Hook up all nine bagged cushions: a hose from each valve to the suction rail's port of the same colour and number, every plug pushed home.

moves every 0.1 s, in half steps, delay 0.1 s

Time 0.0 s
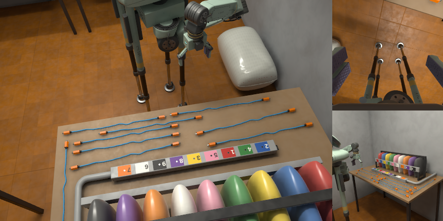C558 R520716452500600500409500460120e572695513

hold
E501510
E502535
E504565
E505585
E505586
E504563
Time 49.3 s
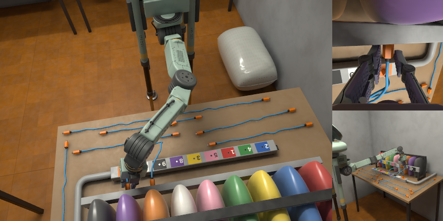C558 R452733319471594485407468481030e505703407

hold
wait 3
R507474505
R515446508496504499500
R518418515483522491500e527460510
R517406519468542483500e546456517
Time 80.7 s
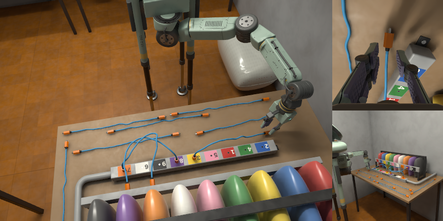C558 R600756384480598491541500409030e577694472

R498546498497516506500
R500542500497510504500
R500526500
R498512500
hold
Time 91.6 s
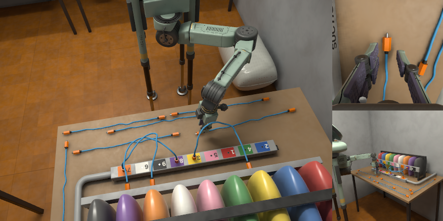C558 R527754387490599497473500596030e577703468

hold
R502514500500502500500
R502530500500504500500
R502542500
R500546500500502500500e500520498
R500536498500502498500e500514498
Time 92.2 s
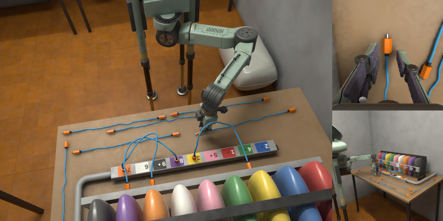C558 R528760387490599498474500597030e578707468

R500524500e500504500
R500512500e500502500
hold
hold
hold
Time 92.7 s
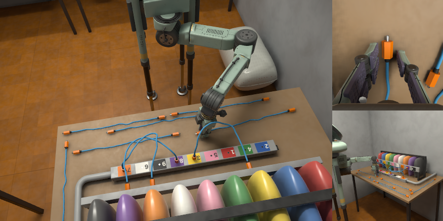C558 R528765387490600498475500597030e578708467

R500500500500500500470
hold
hold
hold
hold
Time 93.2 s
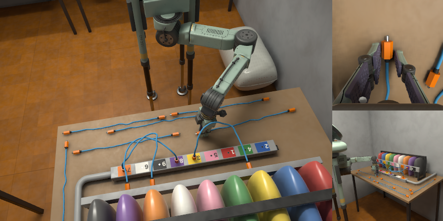C558 R528766387490600498475500597018e578708468

hold
hold
hold
hold
hold
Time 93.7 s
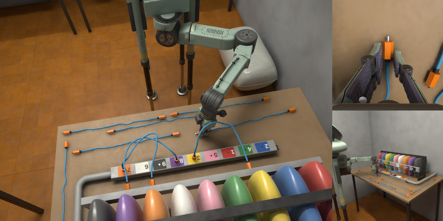C558 R528766387490600498475500597017e578708468

R500474500
R499446506498502500500
R499438522492510489500
R500448538486520475500
R515466531477530464500e504450539
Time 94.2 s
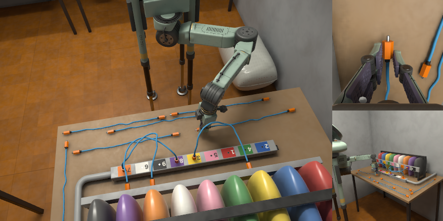C558 R528757389493600495478503598016e578704469

R533480511472538457500e503452543
R541490494471542453500e502466537
R539490484471540453500e503478533
R538490480469540453500e502480537
R536492477469540451500
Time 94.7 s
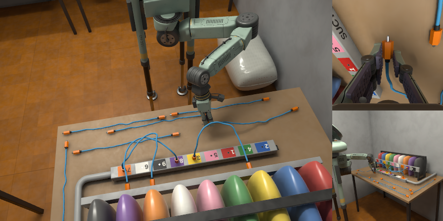C558 R535751392525591468517528594016e579694479

R537490473467540450500
R535490467467542452500
R536492461469542455500
R535496459469540453500
R528498462469540453500
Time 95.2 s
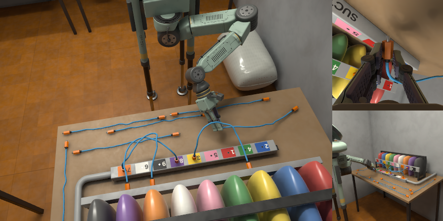C558 R545749384541561432564534569016e580693490

R521498469469542453500
R513496470467542452500
R507498467469542453500
R508506447474534461500
R513510429480524473500
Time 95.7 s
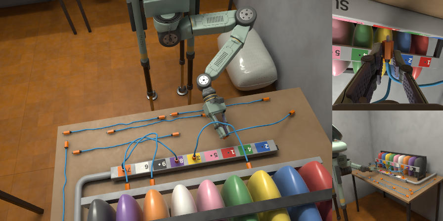C558 R550748373526519405595510529016e582708501

R512512435490514484500
R509508455
R507502479
hold
hold
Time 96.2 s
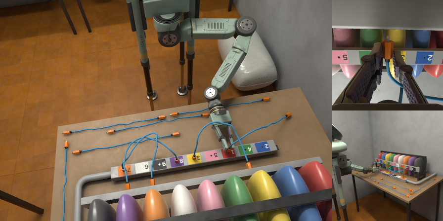C558 R552749361519510402598502520016e582712495

hold
hold
hold
R500502500
R500504500498500500500
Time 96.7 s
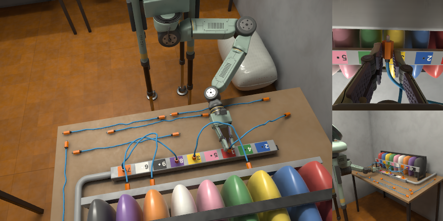C558 R552749361519511402598502520016e582712495

R500508498496500499500
R502512498496500499500
R500512500
R500512502
R502512500
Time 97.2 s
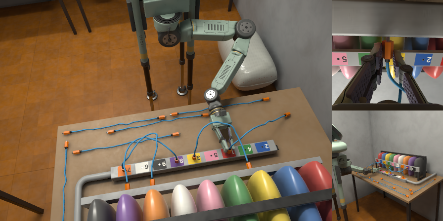C558 R552752361519508402598502520016e582717495

R500514500
R500516500
R500520498
R500522498
R500524498
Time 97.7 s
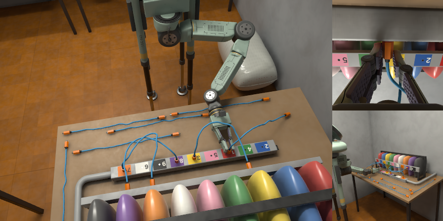C558 R552753361520507402598502520016e582720496

R500528498
hold
hold
R500516498
R500512498
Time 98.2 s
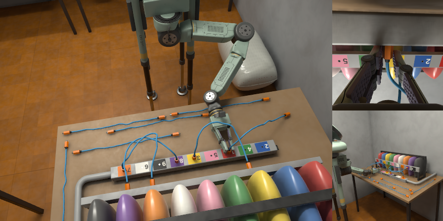C558 R552754361520506402598502520016e582721496

R500506498
R500502498
R500498498
hold
R500498500
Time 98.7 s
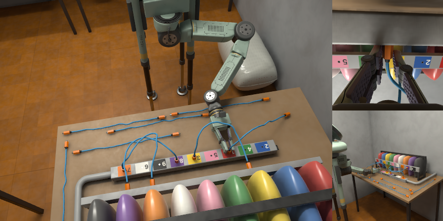C558 R552754361519508402598503520016e582719495

hold
hold
hold
hold
R500498500500500500513
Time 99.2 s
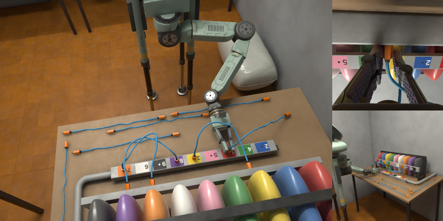C558 R552754361519508402598502520016e582719495

hold
hold
hold
hold
hold
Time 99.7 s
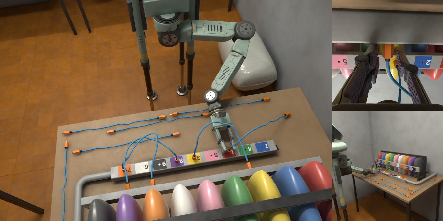C558 R552754361519508402598502520030e582718495

hold
R499500504
R494494525
R490490553
R487484581499500506500
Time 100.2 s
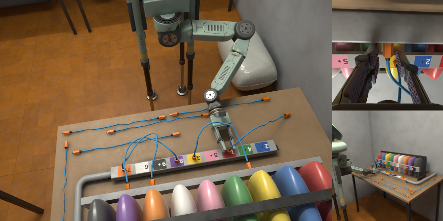C558 R551753365519509402598502520030e582717500

R488480591501500516500
R495482568505496545500
R506484537508494576500
R514486514510490591500
R517486507510486591500
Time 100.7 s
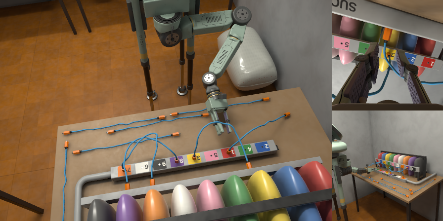C558 R551749381517520404588540524030e579711519

R517486505513482587500
R520486503513478587500
R520486503515472585500
R518488503515470583500
R518486503517466584500
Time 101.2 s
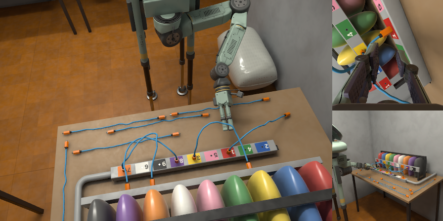C558 R556745382511543410526586544030e577697521

R520486503518462582500
R520486503520458580500
R522488503520454578500e492458487
R523486506523450576500e498484490
R521490507523448574500e502496488
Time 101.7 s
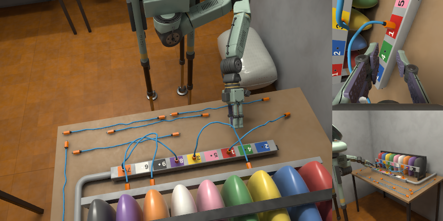C558 R561741383504563422445566551030e575684518

R521490505524446568500e501488482
R523490506524444566500e501488478
R527490506526440565500e508508477
R529490509527436561500e510512475
R531492511528434557500e502492472
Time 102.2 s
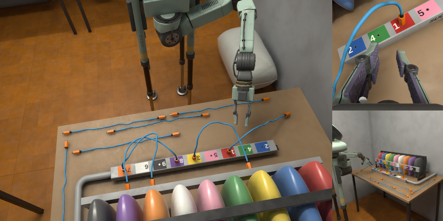C558 R568738385496578438402508516030e576684512

R535492511528432555500e502492472
R537494512528430551500e505500470
R539496512531428549500e503496468
R540498514531424545500e503500468
R546498517532422541500
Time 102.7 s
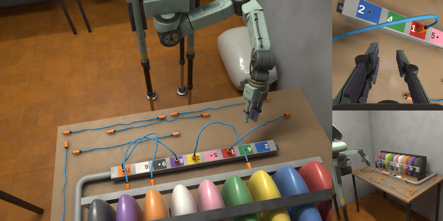C558 R576737388490588454416468457030e577683506

R552500520533420537500e503500470
R557502521533418535500e503500468
R565506524532416531500e499492469
R573506528530416527500e496488471
R586502534531416525500e503508470
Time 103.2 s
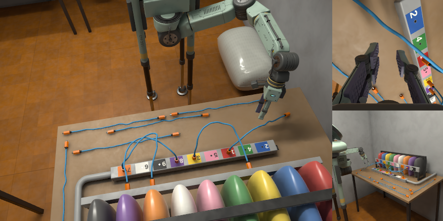C558 R593737394484595474490472405030e577682496

R599504538529416523500
R607512541524424518500
R609518541518434513500
R598544535513448508500
R577568526510462504500e505534479
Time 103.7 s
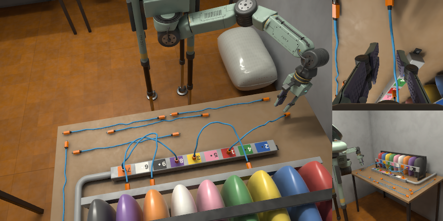C558 R619740404481597482558496418030e579688488

R546572515506478501500e506532487
R519556507e506526499
R504532501e503514505
R502512500
hold
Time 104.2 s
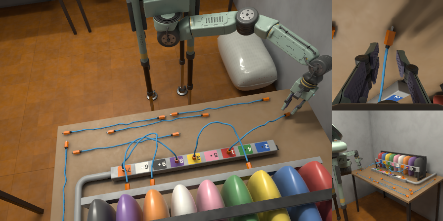C558 R628754407482597483568500427030e580694486

hold
R498506500500510500500
R498512498500520500500
R499518496498526500500
R498522498498528502500
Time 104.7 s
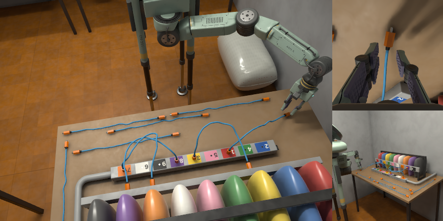C558 R628756407481597485561500421030e580696484

R498532500500522502500
R498542498500514500500
R500536498
R500522500
R500508500
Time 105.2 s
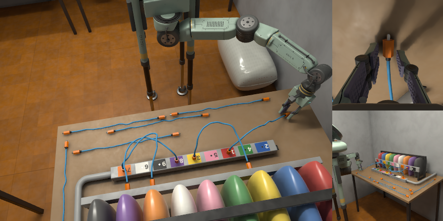C558 R628764407478597487549500413030e581701482

hold
hold
R500500500500500500470
hold
hold
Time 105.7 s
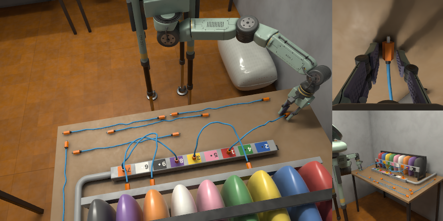C558 R628765407478597487549500413028e581701482

hold
hold
hold
hold
hold
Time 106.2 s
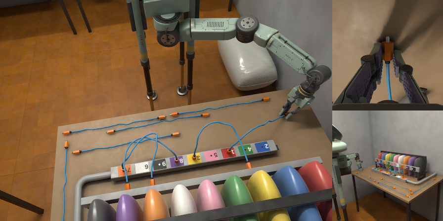C558 R627765407478597487549500413016e581701482

hold
hold
R500472500500502500500e497480495
R500442498502508498500e492464487
R499408494505528491500e486452472
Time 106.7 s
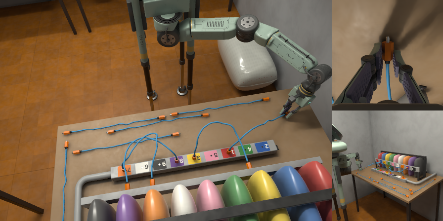C558 R628761407478597488548500412016e580700482

R496392489511550483500e477438454
R495384483514566478500
R492380474516576474500
R485386463516580472500
R479400450516580472500
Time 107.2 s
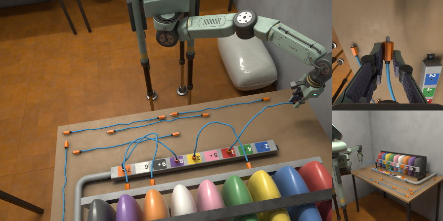C558 R626732402494600505497505400016e574685470

R474418433516582472500e456452443
R464436418516582472500e456460445
R456458404516582472500e461470451
R454474396514582472500e466480456
R452486393514580474500e470492459
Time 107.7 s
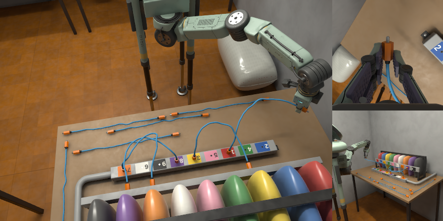C558 R616714379530595511430530435016e562673453

R452500391514576474500e478510460
R460534403512570478500e501532470
R474568419509558481500e512542486
R489594438506536489500e509548481
R499600453
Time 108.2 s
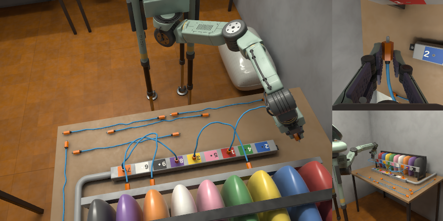C558 R607725355550586498414549485016e560681444

R506570464
R505536468
R503508480
hold
R502500500
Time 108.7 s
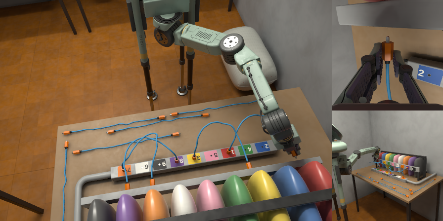C558 R608734348550587498414549485016e557688438

hold
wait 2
R500500498498500500500
R501498494
R502498490
R502498488500502500500
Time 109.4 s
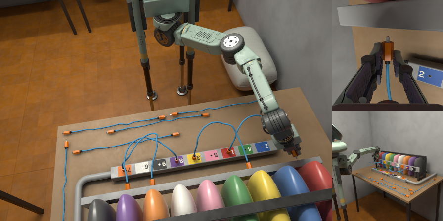C558 R608734348550586497414549485016e557688438

R502500488
R502500490
R502500488
R502500488
R500500488
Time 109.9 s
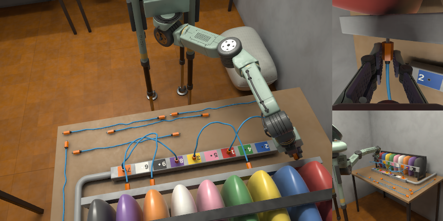C558 R609734345550587497414549486016e553690433

R502500486498500498500
R502500484
R503500482
R503502482
R503502482
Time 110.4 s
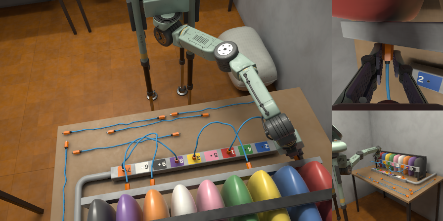C558 R609734343550586498414549486016e550691429

R502500488
hold
hold
R501502492
R501502494
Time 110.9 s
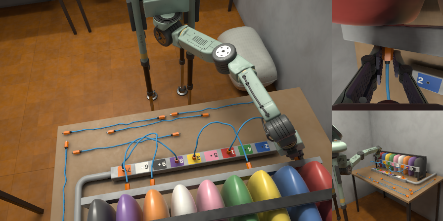C558 R609734343550586498414549485016e549691429

R500500500
R500500502
hold
R500500502
hold
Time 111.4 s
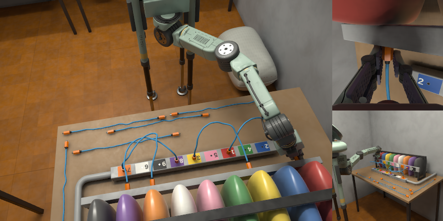C558 R609734343551586496415550485016e552691431

hold
R500500502502500502514
hold
R500500502500500500500
hold
hold
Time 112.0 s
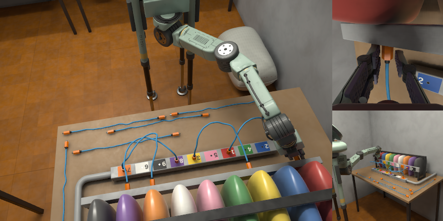C558 R609734343550586497414549485030e552691431

hold
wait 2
R486476502
R471446504496498499500
R462412510484492501500e517442545
R458402522471484502500e532432568
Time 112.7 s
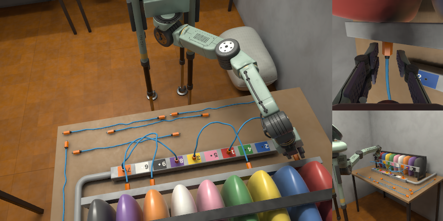C558 R605726344551586495415549483030e553684435

R434418532465476505500e546452580
R409446538464472509500e551486575
R393472540472470512500e536492556
R386490543483468516500e513488530
R380500542489466519500e502488512
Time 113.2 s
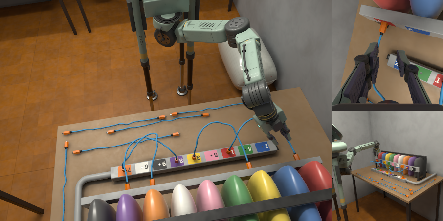C558 R587711352550585482419537454030e563677451

R382502542489466519500e501492508
R382504542489466519500e499492504
R380502544489464521500e496494499
R382502542489464521500e495494495
R382502542489462521500e493496493
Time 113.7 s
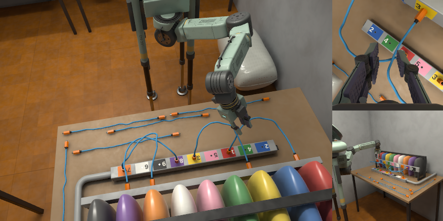C558 R555710363541590485434518427030e563674454

R378502544489462521500e491494491
R378502544489464521500e488494486
R380502542489464521500e486492484
R380502542489464519500e483490481
R382506542491464519500e477490476
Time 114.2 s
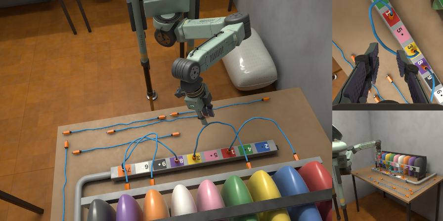C558 R523711375530594486460499408030e561672452

R382514540495464519500e476492472
R397544537507464519500e476508462
R420578530519466519500e483528455
R455606517519468519500e500548464
R481620507512470516500e514558478
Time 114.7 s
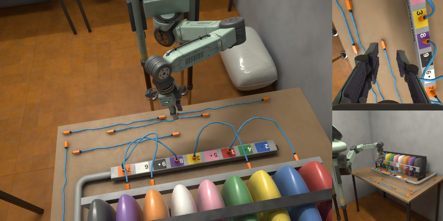C558 R495722385518598497495498400030e555675442

R496628501502472510500e522562489
R498620500497476508500e523556497
R498596500497486506500e516542499
R500564500e510532498
R500532500
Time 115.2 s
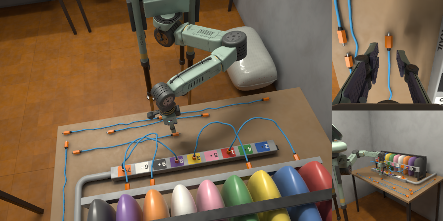C558 R494750386511599502515500401030e558687440

hold
hold
hold
R500514500498498500500
R500530498498496500500
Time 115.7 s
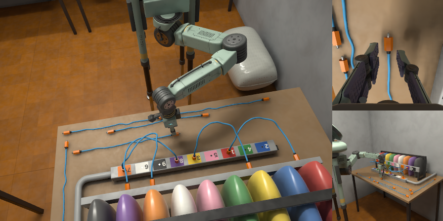C558 R494755386510599501515500401030e559689440

R500542498500496500500
R498544498500496500500
R500536500
R500524500
hold
